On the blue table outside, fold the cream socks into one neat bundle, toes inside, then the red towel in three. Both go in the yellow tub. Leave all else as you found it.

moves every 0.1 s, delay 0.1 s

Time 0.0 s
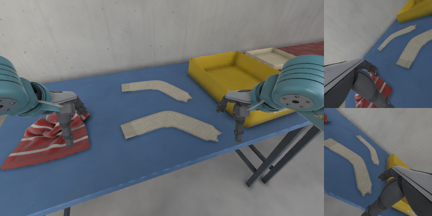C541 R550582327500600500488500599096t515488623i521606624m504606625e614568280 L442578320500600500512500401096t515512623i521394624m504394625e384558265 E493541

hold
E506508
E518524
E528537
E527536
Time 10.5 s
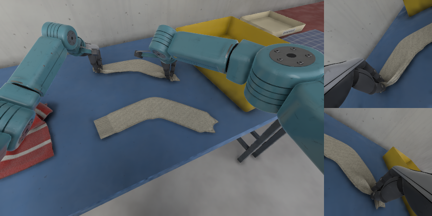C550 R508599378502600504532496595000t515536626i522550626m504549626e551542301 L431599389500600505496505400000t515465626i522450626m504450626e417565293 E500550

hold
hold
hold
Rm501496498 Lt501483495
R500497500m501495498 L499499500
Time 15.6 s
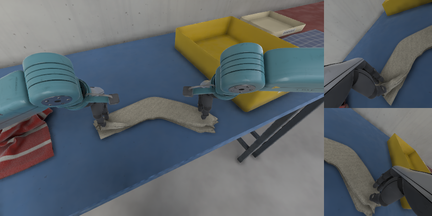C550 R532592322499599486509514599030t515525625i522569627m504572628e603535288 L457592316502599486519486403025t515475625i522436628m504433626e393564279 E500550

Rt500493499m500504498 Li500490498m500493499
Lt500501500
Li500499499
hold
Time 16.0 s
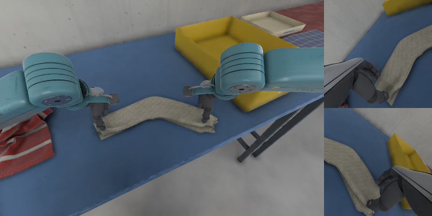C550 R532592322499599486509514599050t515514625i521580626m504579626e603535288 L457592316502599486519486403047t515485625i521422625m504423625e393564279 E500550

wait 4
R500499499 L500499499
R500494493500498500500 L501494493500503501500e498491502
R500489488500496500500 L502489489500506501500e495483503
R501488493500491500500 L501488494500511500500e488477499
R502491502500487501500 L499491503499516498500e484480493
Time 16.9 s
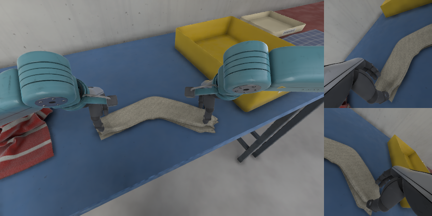C550 R532589319499599486506514599050t515514624i521580626m504579626e604534288 L457589313501599486515486402047t515485624i521422625m504422625e392561280 E500550

R502494507500486502500 L498494507499519497500e484488489
R502496506500485502500 L498496507500519497500
R503497504501485502500 L499498505501519498500
R503499502502485502500 L499500503502519498500
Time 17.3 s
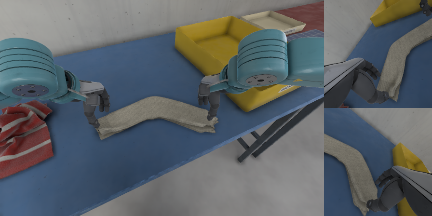C550 R533586321500599486483514598051t515514624i521580626m504579626e609534283 L456586315500599486486486402047t515485624i521422625m504422625e385555275 E500550

R502501501502485502500 L499501501502520498500
R501502500502485502500 L499501501502519497500
R501503500502486502500 L499502501502519497500
R501503500502486502500 L500503500502519498500
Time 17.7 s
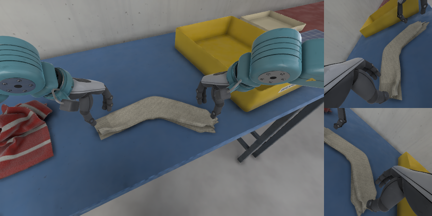C550 R534586321500599489461510592051t515514624i521580626m504579626e614536279 L456586316500599489458490410047t515485624i521422625m504422625e381555269 E500550

R501502500501485502500 L500503499502519498500
R501503499502485501500 L499503500502519498500
R502504499503486501500 L499504500502519498500
R502505499503486502500 L500505500503519498500
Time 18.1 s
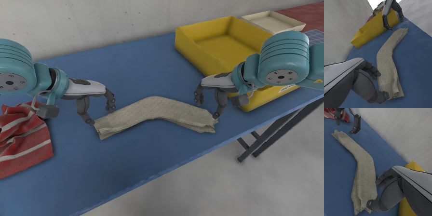C550 R535588321500600493442506581051t515514624i521580626m504579626e617537276 L456588316500600492434494425047t515485624i521422625m504422625e379555266 E500550

R501507500505486503500 L500507499505518497500
R501509499506487503500 L499509499506517497500
R501508499505489502500 L499508499506514497500
R500506499504492501500 L500506499504511498500
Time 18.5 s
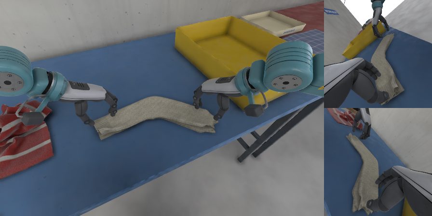C550 R535591321498600500427498569051t515514624i521580626m504579626e620540273 L456591316502600499417501445047t515485624i521422625m504422625e377557262 E500550

L500503500502506499500
R500501500501499500500
hold
hold
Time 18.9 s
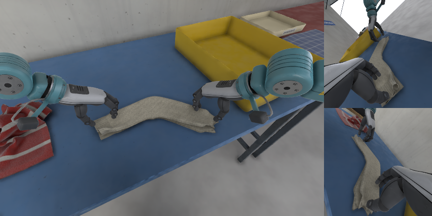C550 R535592321497600503424496564051t515514624i521580626m504579626e620541272 L456592316504600502413504451047t515485624i521422625m504422625e376557262 E500550

R501509498t500504500i500497500m500497500 L500509501500501500500t500497500i500502500m500502500
R502517496499499501500t500506500i500495500m500494500 L500517502500503501500t500494500i500504500m500505500
R502518496i500495500 L500518501i500504500
R501513499t500505500i500494500m500494500 L500513500t500495500i500504500m500504500
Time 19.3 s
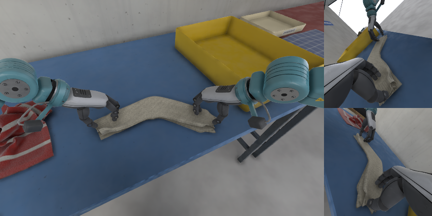C550 R536596320496600502423496564043t515518624i521576626m504576626e620543272 L456596317503600502412504453041t515481624i521425625m504425625e377558262 E500550

R499507500t500504500i500493500m500494500 L501507501t500496500i500504500m500504500
R498503502t500504500i500493500m500494500 L502506501500500500500t500496500i500504500m500504500
R498503503t500504500i500493500m500494500 L503505502t500496500i500504500m500504500
R498503503t500504500i500493500m500494500 L503505501t500496500i500504500m500504500
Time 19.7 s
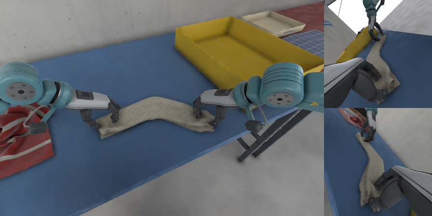C550 R535598321496600502423496564031t515523625i521569626m504568625e620544272 L457598317503600502412504453033t515478624i521430625m504430625e378560263 E500550

R498503502t500504500i500492500m500495500 L503505502t500496500i500504500m500504500
R498503502t500505500i500492499m500495500 L503505502t501496500i500504500m500504500
R498503502t500505500i500492499m500495500 L503505501t501496500i500504500m500504500
R498503502t500505500i500492499m500495500 L503505501t501496500i500504500m500504500
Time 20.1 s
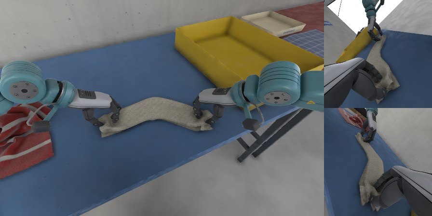C550 R534598322496600502423495564019t515527625i521560626m504561625e619544273 L458598318503600502412504453025t515474624i521434625m504435625e378560264 E500550

R498503502t500505500m500495500 L503505501t501496500i500504500m500505500
R498503503t500505500i500494500m500495500e497497503 L503505502t500496500i500504500m500505500
R498503503t500506500i500494500m500495500 L503505502t500496500i500504500m500505500
R498503502t499506500i500494500m500495500 L502505501t500496500i500504500m500505500
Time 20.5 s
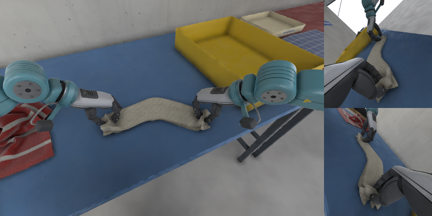C550 R533599323496600502423496564010t516531625i521555626m504556625e618544274 L459598319503600502412504453017t515471624i521439625m504439625e379561265 E500550

Rt499507499i500493499m500495500 Lt501496500i500504500m500505500
Rm500495500 L501505500t501496500i500505500m500505500
R500503501t500503499m500494500 Lt501496500i500505500m500505500
Rt500505499i500498500m500496500 Lt500496500i500505500m500506500
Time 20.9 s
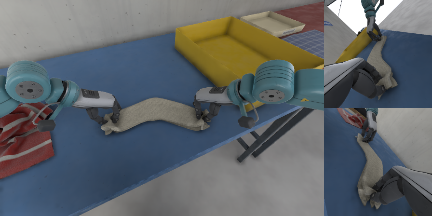C550 R533599323496600502423496564004t516532625i521551626m504552626e618544275 L459598319503600502412504453009t515467624i521443626m504444626e380561265 E500550

Rt500510498i499495499m500498499 L500505500t500496500i500506500m500506500
Rt500514496i499493497m501498498 Lt501500500i500506499m500506499
Rt500517495i499491496m501497497 Li500507498m500506499
Lt501495499i500504499m500503499
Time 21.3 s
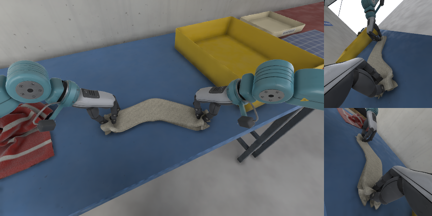C550 R532599323496600502423496564003t516533625i521551626m504550625e618544275 L460598319503600503412504453004t515468625i521448626m504450626e380561265 E500550

Rm500496498 Lt501490498i499506498m501503498
R500503500 Lt501486496i499508497m501504497
Lt502486496
Li499508497
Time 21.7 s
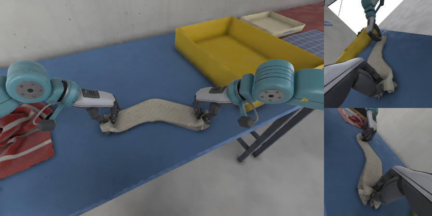C550 R533599323496600502423496564002t516534625i522550625m504550625e618544275 L459598319503600502412504453002t515466624i521449626m504450625e380561265 E500550

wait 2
R495489502499499498500
R489475504498497496500
R481466506497496495500
R475466507497496495500
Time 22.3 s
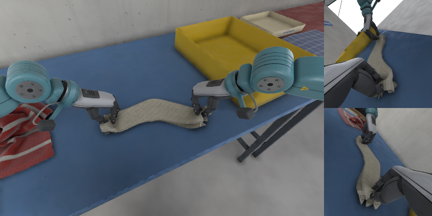C550 R528590324501600500421501561002t516534625i522550625m504550625e613539280 L459598319503600502412504453002t514466624i521449626m504450625e380561265 E500550

R468471508497496496500
R463478509497495496500
R459486510497495496500
R457494511497496496500e455488524
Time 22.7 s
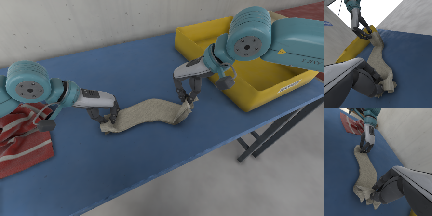C550 R514580328507600495417509555002t516534625i522550625m504550625e598533291 L459598319503600502412504453002t514466624i521449626m504450625e380561265 E500550

R457503511497496495500
R458511511497496495500
R460519510497495494500
R464525509497495494500
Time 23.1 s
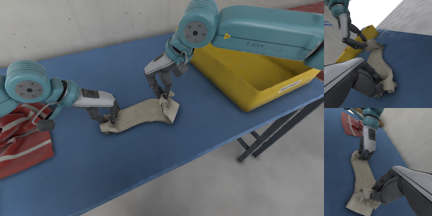C550 R496584332516598491415518549002t516534625i522550625m504550625e577532299 L459598319503600502412504453002t514466624i521449626m504450625e380561265 E500550

R472525507497496494500
R480523505498497495500
R489514503499498497500
hold
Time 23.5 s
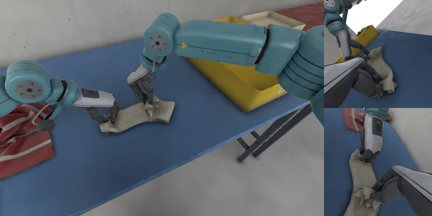C550 R487593334524596488414526544002t516534625i522550625m504550625e563536301 L459598319503600502412504453002t515466624i521449626m504450625e380561265 E500550

hold
hold
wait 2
R500501501
R500501502
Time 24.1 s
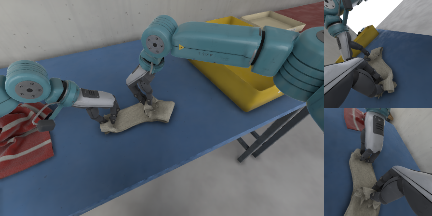C550 R487593334523597488414526544002t516534625i522550625m504550625e563536301 L459598319503600502412504453002t514466624i521449626m504450625e380561265 E500550

hold
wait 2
Rt500513496i499494498m500500499
Rt500501499i500507501m500511501
Rt499488499i500518501m500517501
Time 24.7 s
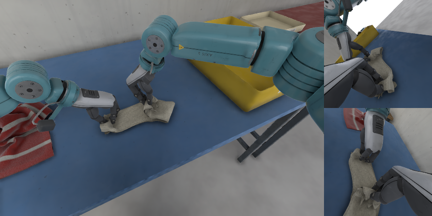C550 R487593334523597488414526544003t516535625i522552626m504553625e563536301 L459598319503600502412504453002t514466624i521449626m504450625e380561265 E500550

Rt499482500i499523500m500520501
Rt499482499i499520499m500513499
Rt500490500i500513499m500512500
Rt500497500
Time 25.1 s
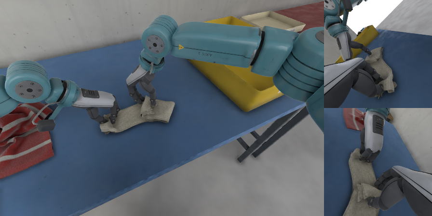C550 R487593334523597488414526544042t515517624i521575626m504572625e563536301 L459598319503600502412504453002t514466624i521449626m504450625e380561265 E500550

Ri500502500m500505500
hold
hold
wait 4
R497494500500502500500
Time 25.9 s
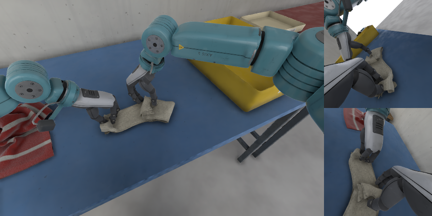C550 R487593334523597488414526544046t515517625i521577626m504577625e563536301 L459598319503600502412504453002t514466624i521449626m504450625e380561265 E500550

R491482500500506500500
R491469500500509500500
R498458501500509500500
R512457500500509501500
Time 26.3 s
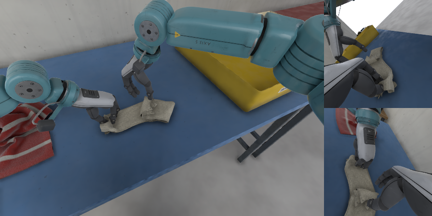C550 R485583334522597486419526552046t515517625i521577626m504577625e561532301 L459598319503600502412504453002t515466624i521449626m504450625e380561265 E500550

R527464500502509502500
R540476500503509503500
R547487500503508504500
R550494500504507504500
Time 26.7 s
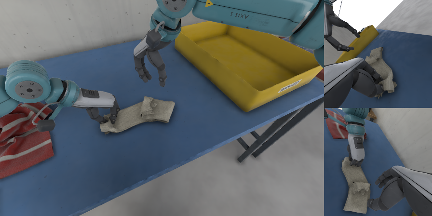C550 R500569334516598488426520564046t515517625i521577626m504577625e577524298 L459598319503600502412504453002t514466624i521449626m504450625e380561265 E500550

R551496499504507504500
R551496499503507504500e550500479
R550496499503506504500
R550495499504506504500
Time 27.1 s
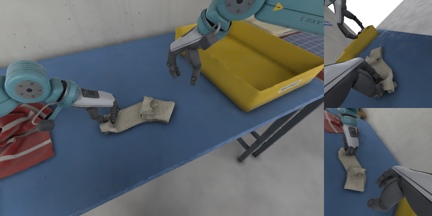C550 R521567333508599492432511572046t515517625i521577626m504577625e599524289 L459598319503600502412504453002t514466624i521449626m504450625e379561265 E500550

R550495500504507504500
R549496500503507503500
R547496499503506503500
R539497499503505503500
